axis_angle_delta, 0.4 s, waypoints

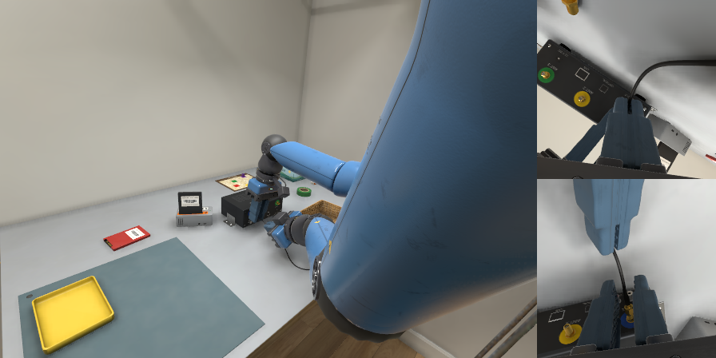R 613 -209 53, 14 11 -98, 5 99 12, 17. L 554 -208 41, 85 -25 -46, 5 91 -41, 2. Base. Camera 126 295 447, 62 -70 -36, -73 -68 6

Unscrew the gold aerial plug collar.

right position: 0.1 -0.1 -0.2; rotation: 1.00 -0.05 0.00 32.6
left position: 0.0 0.0 0.0; rotation: 0.52 -0.09 0.85 0.1; gripper: 0.0
base: 0.0 0.0 0.0
